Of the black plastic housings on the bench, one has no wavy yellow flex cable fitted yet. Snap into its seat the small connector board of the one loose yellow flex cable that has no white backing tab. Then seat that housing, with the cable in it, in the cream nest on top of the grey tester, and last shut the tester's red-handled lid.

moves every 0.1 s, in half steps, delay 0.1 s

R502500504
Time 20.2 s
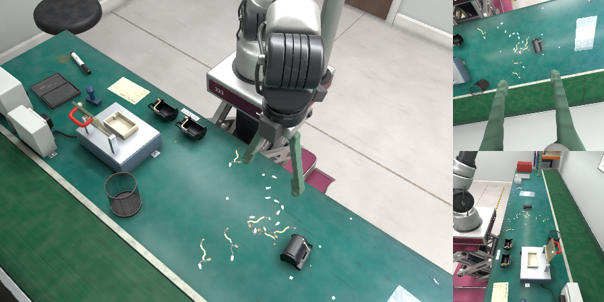C551 R525660365500600499577500436096e534578453

R504504504500504498500
R504512504503508492500
R503522506503514486500
R505534508504520480500
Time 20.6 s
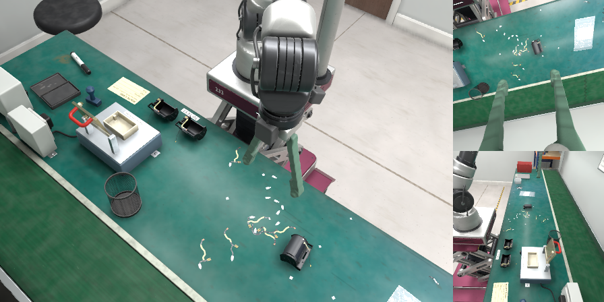C551 R526661365504600501574498433096e533578453

R507540513506524476500
R509540513506526474500
R507542511506526474500
R507542511506526474500
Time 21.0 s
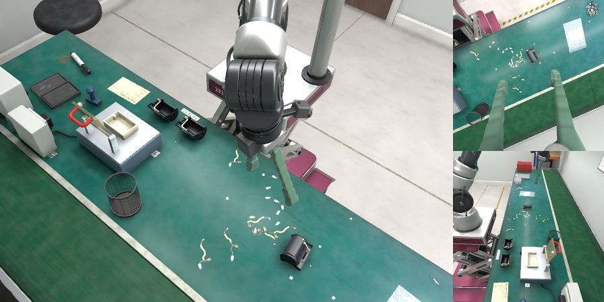C551 R527671367522598502560489420096e528580451

R507542511506526474500
R507540511506526474500
R507538511506524474500
R507540509506524476500
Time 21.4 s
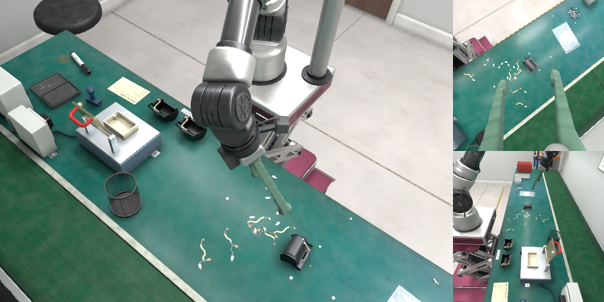C551 R528680369540591501540483410096e522582448

R507542509508526475500
R507540509506526474500
R505540510506526474500
R507540511506526474500
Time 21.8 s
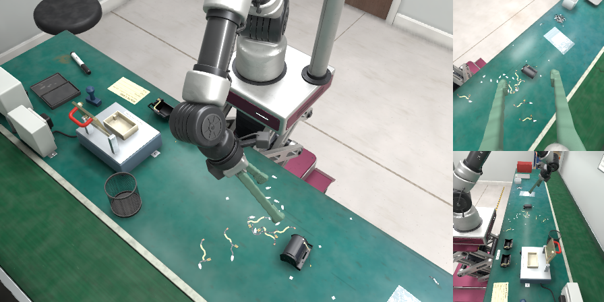C551 R529689370557582496519483403096e515585445

R507542509506526474500
R505540508506526476500
R505538508506526476500
R505538508506526474500
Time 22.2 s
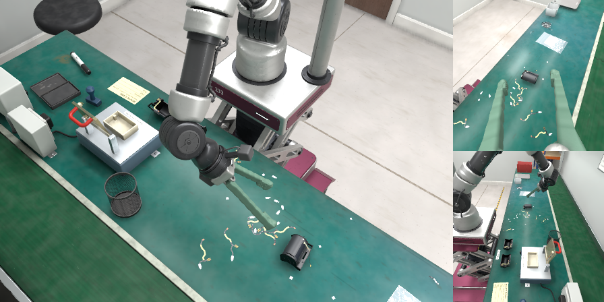C551 R530699372570570488496487401096e507590442

R505540508506526474500
R503542508506526474500
R505540506506526474500
R506538504506526476500
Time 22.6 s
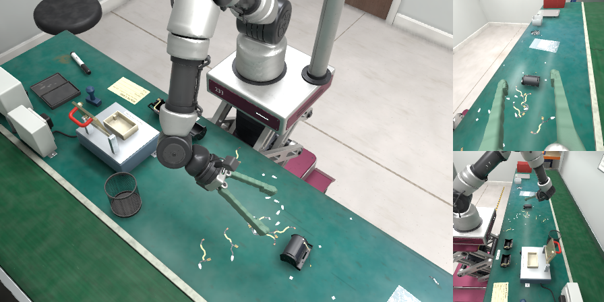C551 R531708373579557476475494403096e497597439

R508540505506524478500
R510540503506522478500
R516548499503516484500
R522562496e482576456
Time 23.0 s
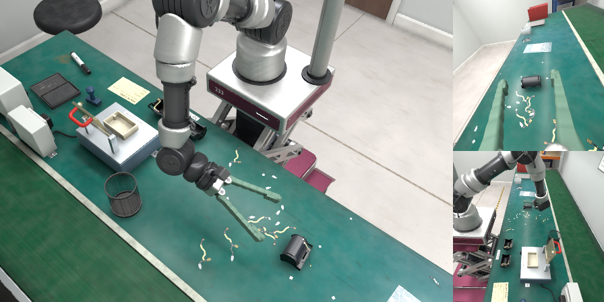C551 R532718373582544464458505409096e488607436

R527560494
R525548494
R514528497
hold
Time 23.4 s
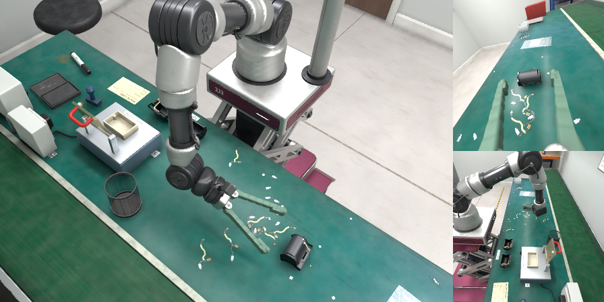C551 R537730372582543464457505410096e485618429

R504500500
hold
R502498502
hold
hold
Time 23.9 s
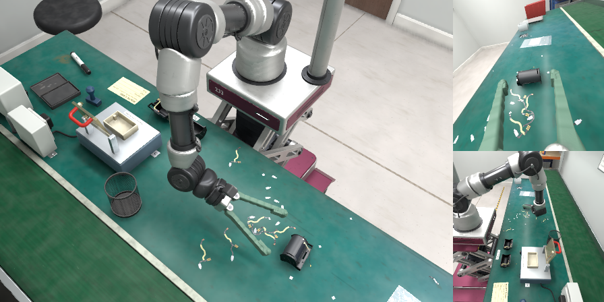C551 R537730372582544463457505410096e485619429

hold
hold
R504496502
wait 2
R504500502
R514512501500502500500
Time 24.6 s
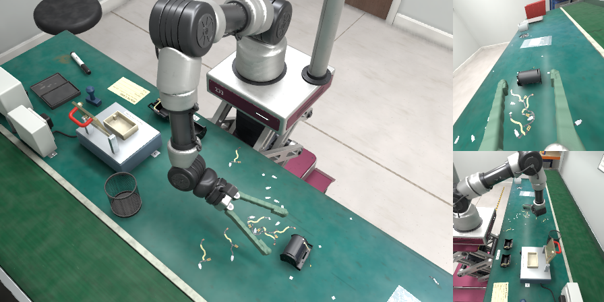C551 R538730372582544463457505410096e486618429

R524526498
R531534493
R533532491
R531526491500502500500
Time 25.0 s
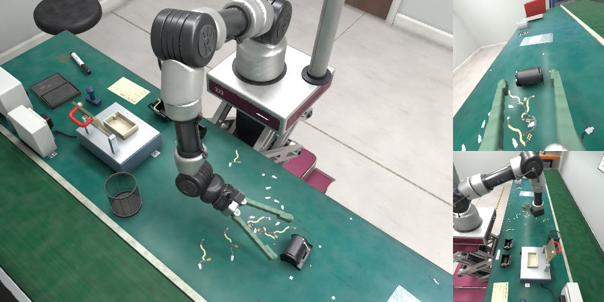C551 R543736370582544463457505410096e486623426

R529520492
R527516492
R523512492
R514506495
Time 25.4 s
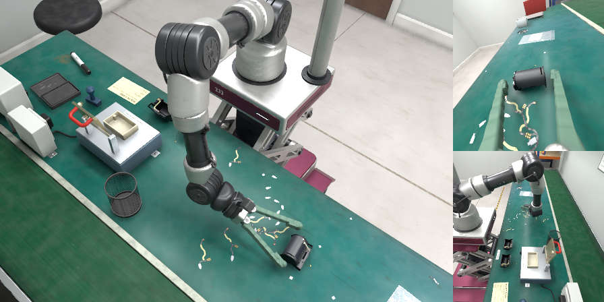C551 R549741368582543463456506410096e488628423

hold
hold
R502498502500500500469
hold
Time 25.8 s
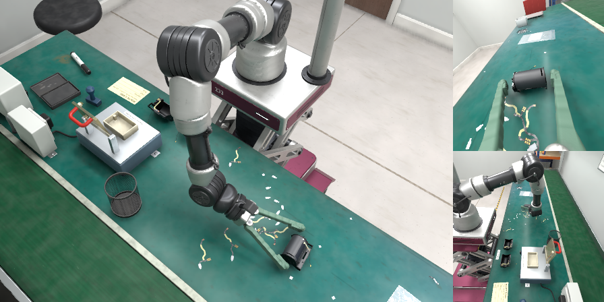C551 R550741368582544462456506410095e489629422

hold
hold
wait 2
R499482506
R495468510498504500500
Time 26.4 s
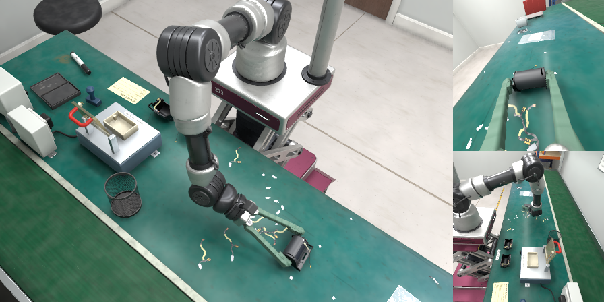C551 R549741368582544463456506410076e489629422

R478470522498514496500
R461484535499524490500
R448494542499530488500e442522525
R448498544499530488500
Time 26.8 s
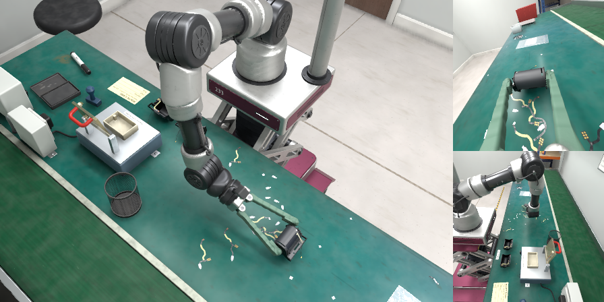C551 R543736373578540452445507417076e483625427

R463506535499522492500
R480512522499512494500
R493510509
hold
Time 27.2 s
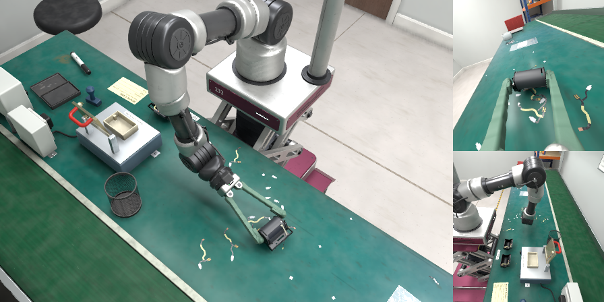C551 R535738379572535441434510426076e474628431

R502498502
hold
hold
R502500518
R503500536
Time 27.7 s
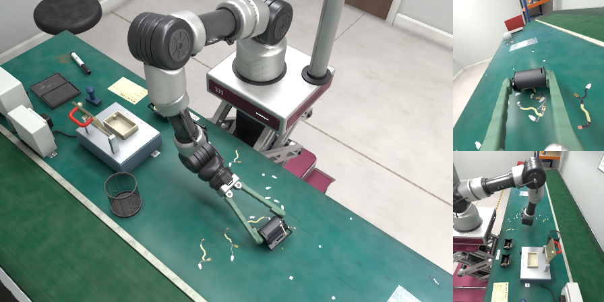C551 R535738379573535441434510425076e473629431

R502500546500502498500
R502502544500500496500
R503510530
R503514512
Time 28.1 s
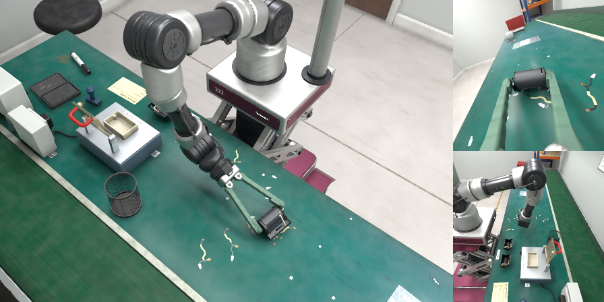C551 R535738388573534440434511426076e470630434

R502510504
hold
hold
R499502510
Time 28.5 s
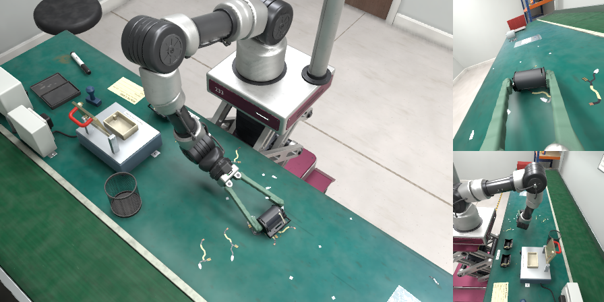C551 R536740389573534441434511425076e469633433

R494502518
R492502523
R492500525
R494500524
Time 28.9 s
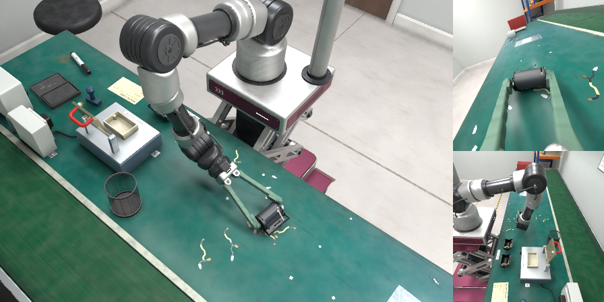C551 R534740391573534441435511425076e468633434

R492500521
R492500521
R494498520
R499492514
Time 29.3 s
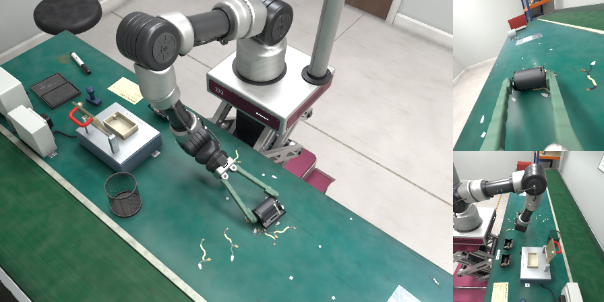C551 R532740396573534441434511425076e466633436

R502484504
R505486488
R510494475500500500500
R515498463
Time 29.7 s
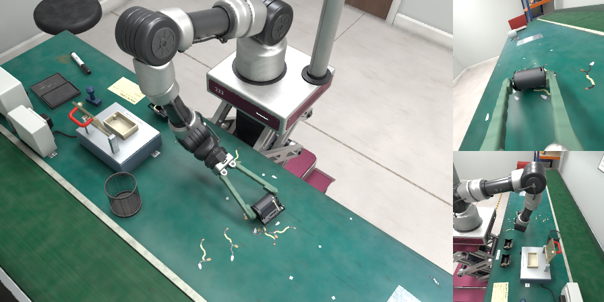C551 R532738396573534441434512426076e466631437

R516498457
R516496457
R516496457
R515498463
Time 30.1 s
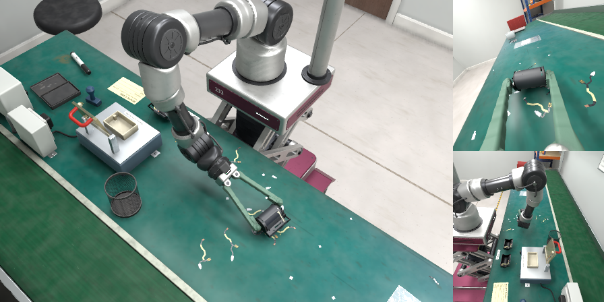C551 R535738387573534441435512425076e470630434

R512498473
R507498487
R502498498
hold
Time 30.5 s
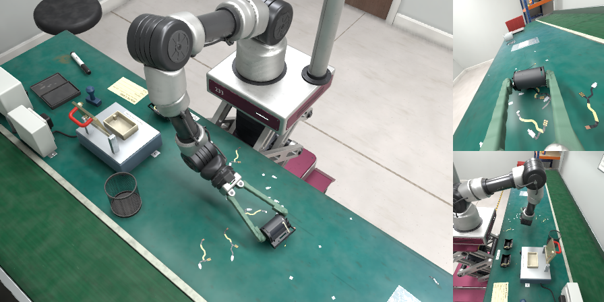C551 R537738380573534441434512425076e473630432

hold
hold
R496498520504500500500
R493498536508498503500
R490500543510496503500
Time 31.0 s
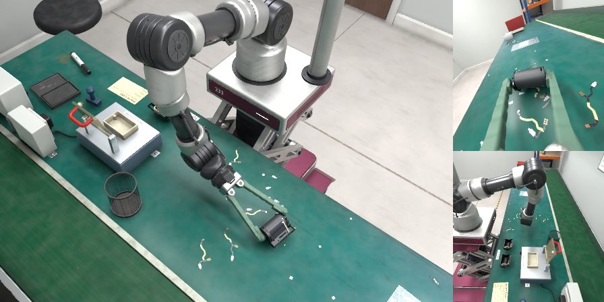C551 R537738382573535441434513426076e473629432

R492504542510496503500
R496508528
R499512512
R502510504
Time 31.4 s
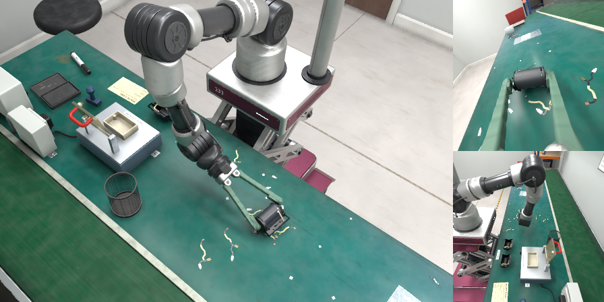C551 R534739390573540445435516425076e472626434

hold
hold
hold
R504500500
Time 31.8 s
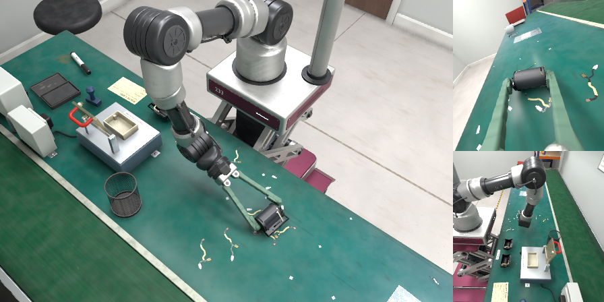C551 R534740390573540445435516425076e471628434

hold
R502500502
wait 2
R500500496
R499500492
R499500488
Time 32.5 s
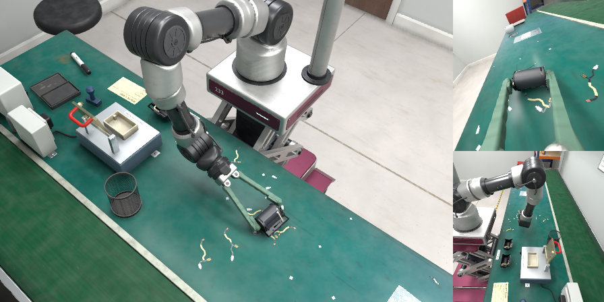C551 R534740390573540445435516425076e471628434

R497500486
R497500486
R497500490
R492498495500500500500
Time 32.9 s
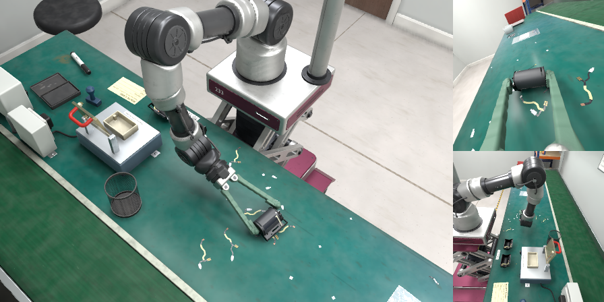C551 R533740387573540445436516425076e472628433

R486500499e498510496
R486500505e498510496
R485500507
R483500507
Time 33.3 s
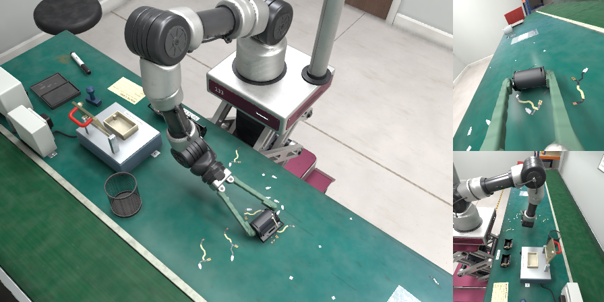C551 R530740386574540445436516425076e472628434

R481500506
R483500507
R483498507
R490490505
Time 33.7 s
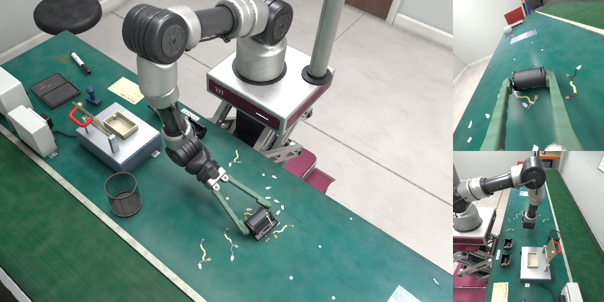C551 R527740387574540445436516425076e470627435

R500482502
R513486493
R522494482
R528498472
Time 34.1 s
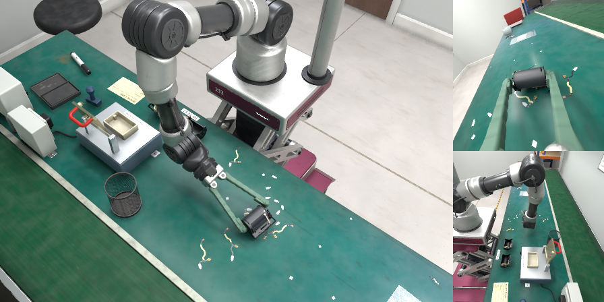C551 R526738387573540445436516425076e471625436

R533498467
R535498465
R533498469
R528498472
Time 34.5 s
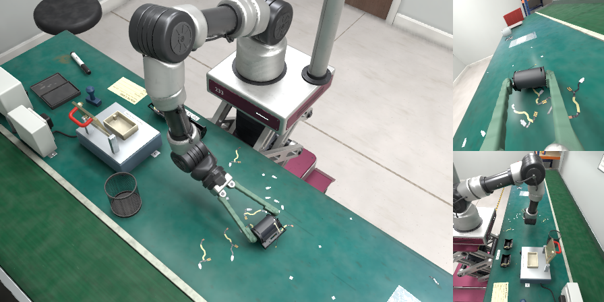C551 R532738379574540446436516425076e475625432

R522498480
R515498491
hold
R502498502
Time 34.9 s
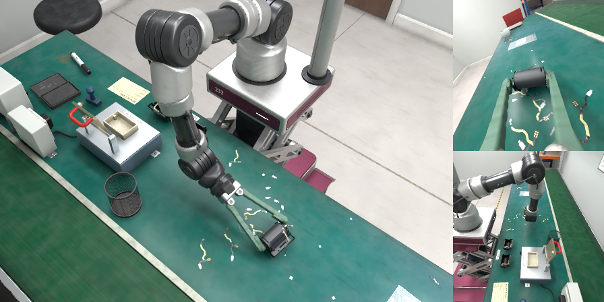C551 R537738374573540445436516425076e478626430

hold
hold
R495498514
R488498527
R480498542
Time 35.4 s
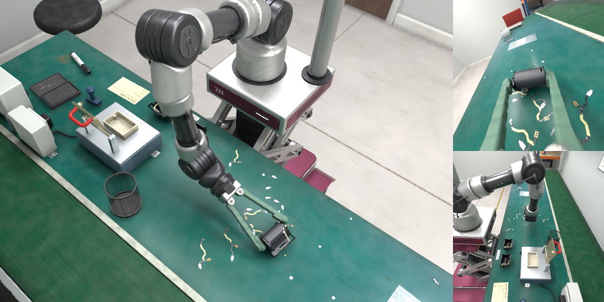C551 R536738375573540445435516425076e478626430

R478500548
R478502544
R485504533
R494510520
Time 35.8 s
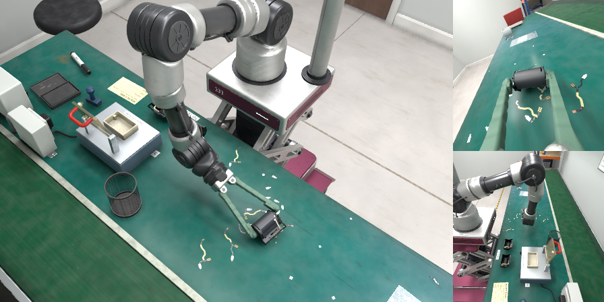C551 R531738384573540445435516425076e473625434

R499512508
R502508502
hold
hold
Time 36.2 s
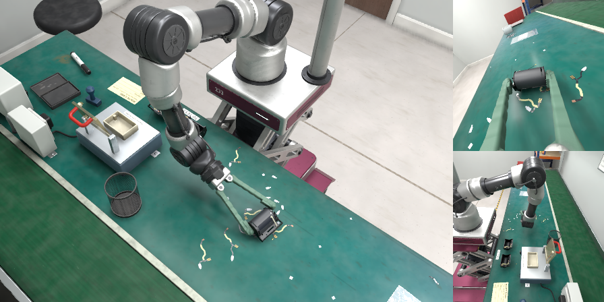C551 R530740387573540445436516425076e471627434

R502500502
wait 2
R494500505
R485500511
R481500512
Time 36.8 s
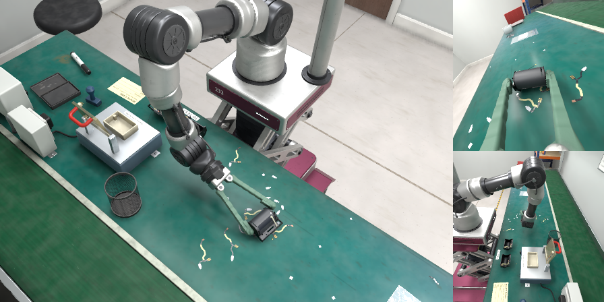C551 R530740387573540445436516425076e471627434

R481500512
R483500513
R483500515
R483500515
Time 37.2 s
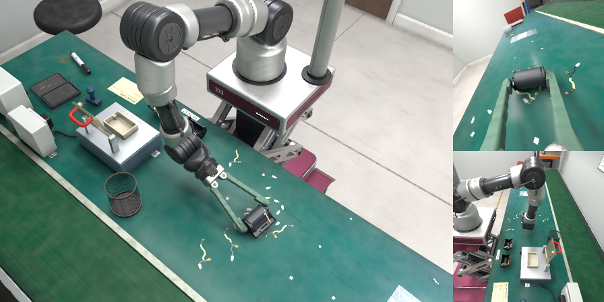C551 R525741389573540445436516425076e469627437

R483500515
R483500515
R483500515
R483500515
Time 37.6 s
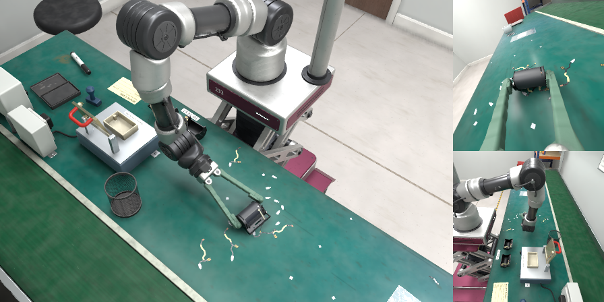C551 R522741392573540445436516425076e466627439

R483500515
R483500517
R485500517
R485500515
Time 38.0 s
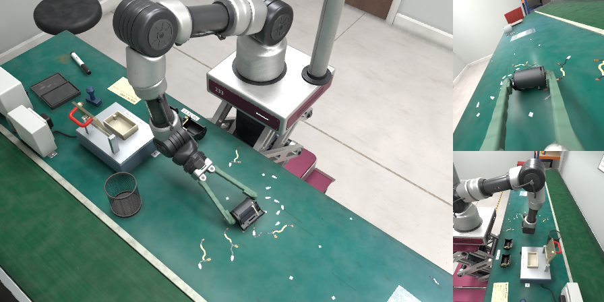C551 R518741395573540445436516425076e464627441

R487500515e498512496
R493500511
hold
hold
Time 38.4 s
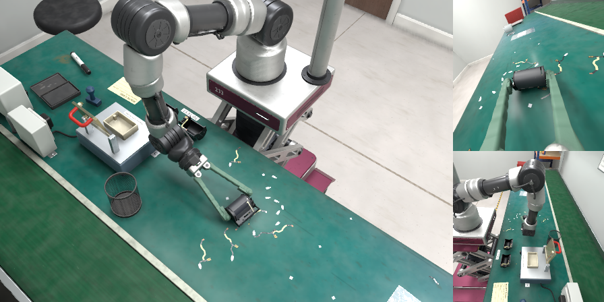C551 R515741397574540445436515425076e464627442

hold
hold
R493500509502504500500
R486500519502508500500
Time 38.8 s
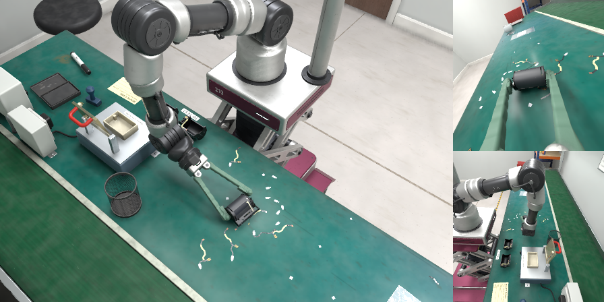C551 R515741397573540445436516425076e464627442

R484500525500510500500
R486500525500512500500
R484500523500512500500
R486500525502512500500
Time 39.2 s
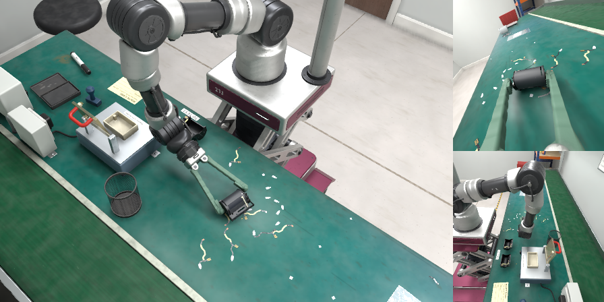C551 R511741402569540439430515431076e460627446

R486500525500512500500
R488500525500512498500
R492500527500512498500
R494500528500512500500
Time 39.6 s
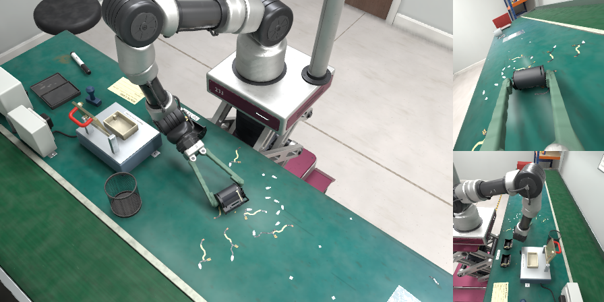C551 R508741407563540434424516437076e456628450

R495500530500514500500
R498500528500514500500
R502500528502512500500
R504500528502510500500
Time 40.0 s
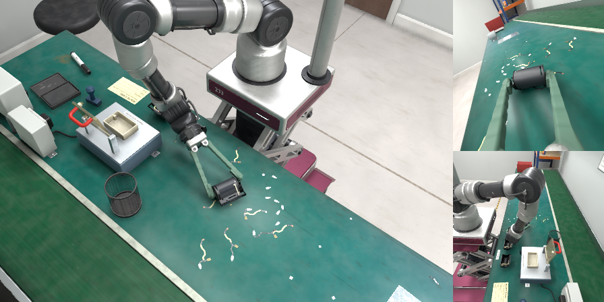C551 R507741412556540428418516445076e452629455

R506500527500510500500
R506500525500510500500
hold
R503500506500502498500
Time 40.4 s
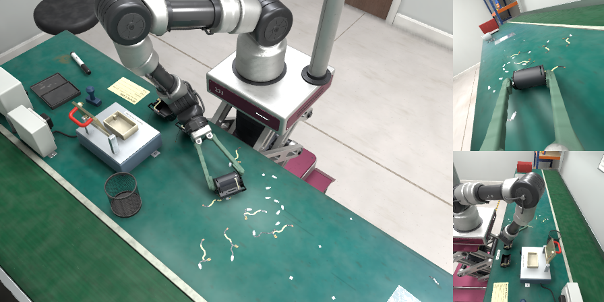C551 R507741417550541424414516452076e449632458

hold
R502502502500500500500
hold
hold
R504484500510498503500
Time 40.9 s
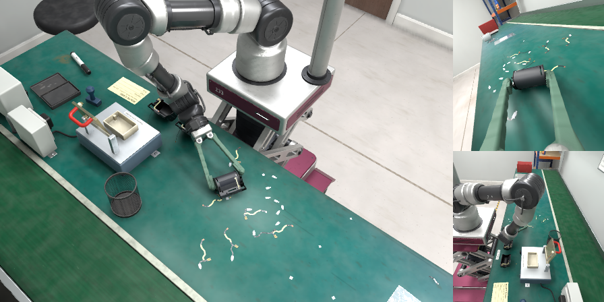C551 R507741417550540423414515452076e449633458

R504468496520494506500
R508460495521484508500
R508464495519472512500
R507466493517456515500
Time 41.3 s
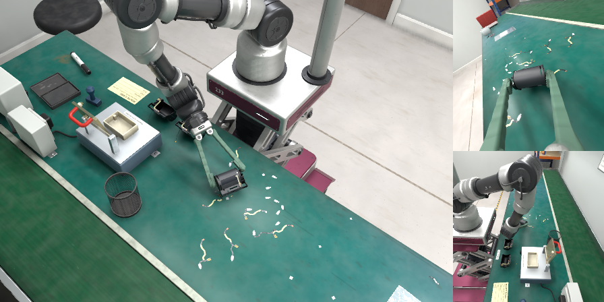C551 R508736417552551431416518449076e458617456

R507464493516442519500
R503468492514436521500
R497472490512434523500e585470449
R497478490508434523500
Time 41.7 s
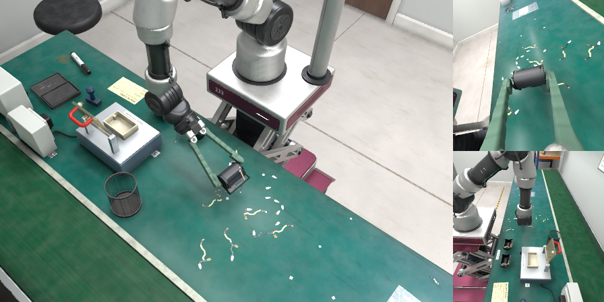C551 R508728415565566462440515422076e478598453

R497482490504434522500
R493486491502434520500
R489488491500432520500
R487488491498432520500
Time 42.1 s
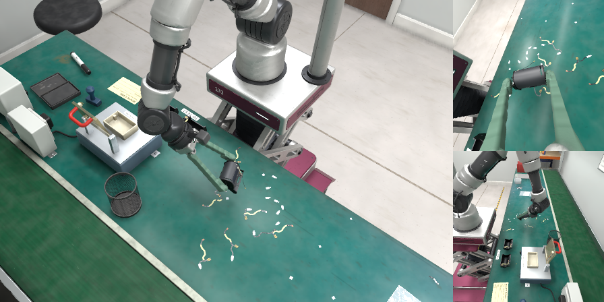C551 R506724411563578498483512402076e494594444

R485488493498432518500
R482490494497432514500
R480492494493430509500
R478492496494430505500
